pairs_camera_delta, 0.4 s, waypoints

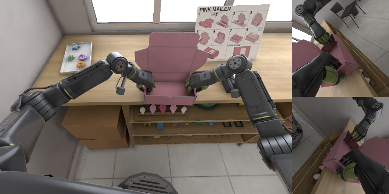R 230 -27 667, 1 39 92, -100 -3 2, 5, tips 15 38 124, 20 58 125, 4 58 126, -13 59 121, -28 57 110. L 0 -33 673, 1 38 92, -100 -3 2, 5, tips 15 -35 124, 21 -55 125, 4 -55 125, -13 -55 122, -28 -55 110. Base. Head 8 53. Camera 1369, 0 -60 -80

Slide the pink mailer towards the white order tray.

R: position x=-24 y=-13 z=+10 rotation rx=+0.0 ry=-0.3 rz=-0.3 grip=-5 thumb thumb_x=+1 thumb_y=+14 thumb_z=-5 index index_x=+0 index_y=-7 index_z=-2 middle middle_x=+1 middle_y=-5 middle_z=-2 ring ring_x=+0 ring_y=+0 ring_z=+0 little little_x=+1 little_y=-2 little_z=-1 | L: position x=-25 y=-11 z=+8 rotation rx=+0.0 ry=-0.7 rz=-0.8 grip=-5 thumb thumb_x=+1 thumb_y=-13 thumb_z=-5 index index_x=-1 index_y=+7 index_z=-2 middle middle_x=+0 middle_y=+5 middle_z=-2 ring ring_x=+0 ring_y=+4 ring_z=-2 little little_x=+1 little_y=+2 little_z=+0 | base forward=+0 left=+0 turn_left=+0.0 | head pan=+0.1 tilt=-0.1
